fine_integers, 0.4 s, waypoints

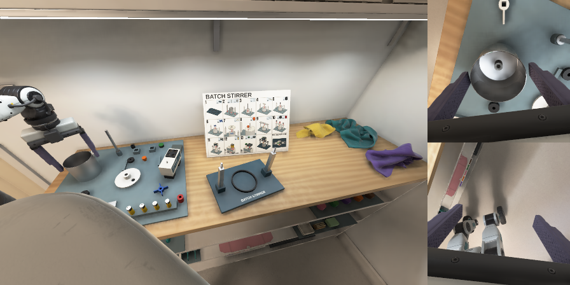R 360 -280 1129, 0 0 -100, -43 -90 0, 128. L 176 710 939, 0 0 -100, 96 -27 0, 106. Base. Head 33 40. Camera 141 46 1359, 64 42 -64, 54 -84 0
36039,-28011,112893,-30652,6875,-13,12800,17602,70975,93895,25038,18961,-60,10599,0,0,0,5753,6983

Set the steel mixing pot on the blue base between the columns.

36038,-28030,112883,-30651,6876,-12,12800,17592,70969,92495,25037,18946,85,10599,0,-4,-4,5749,6982
